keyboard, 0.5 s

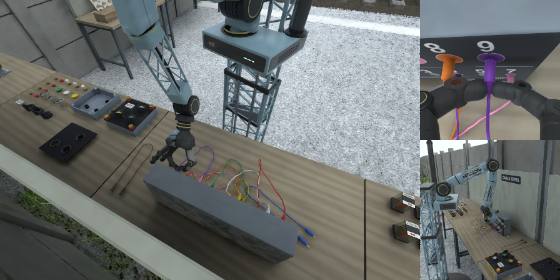R -157 707 406, -17 76 -63, -88 17 45, 2, tips 0 -15 157, 30 121 160, 0 11 160, -30 119 162. Camera 855, -2 78 62, 100 3 0

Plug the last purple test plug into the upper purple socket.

> a2 f4 s6 x2 thumb 0 4 -2 index 0 -12 8 middle 0 -6 -4 ring 0 -12 8
